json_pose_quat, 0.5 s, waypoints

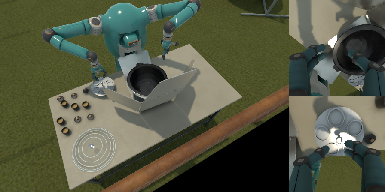R 316 -309 163, 1 1 -100, 6 -100 -1, 35, tips 0 -26 146, 12 25 146, -12 25 146. L 386 213 322, 0 0 -100, 82 -58 0, 51, tips 0 35 146, 12 -33 147, -12 -34 147. Base. Camera 1190 -216 1185, -50 16 -85, 31 95 0
{"right": {"position": [0.316, -0.309, 0.163], "rotation": [0.005, -1.000, -0.029, -0.004], "gripper": 0.035, "thumb": [0.000, -0.026, 0.146], "index": [0.012, 0.025, 0.146], "middle": [-0.012, 0.025, 0.146]}, "left": {"position": [0.386, 0.213, 0.322], "rotation": [0.000, 0.888, 0.460, 0.001], "gripper": 0.051, "thumb": [0.000, 0.035, 0.146], "index": [0.012, -0.033, 0.147], "middle": [-0.012, -0.034, 0.147]}, "base": [0.000, 0.000, 0.000]}

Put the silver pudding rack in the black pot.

{"right": {"position": [0.316, -0.311, 0.127], "gripper": 0.020, "thumb": [0.000, -0.018, 0.146], "index": [0.012, 0.017, 0.146], "middle": [-0.012, 0.017, 0.146]}, "left": {"position": [0.386, 0.213, 0.323], "gripper": 0.052, "index": [0.012, -0.034, 0.147]}}
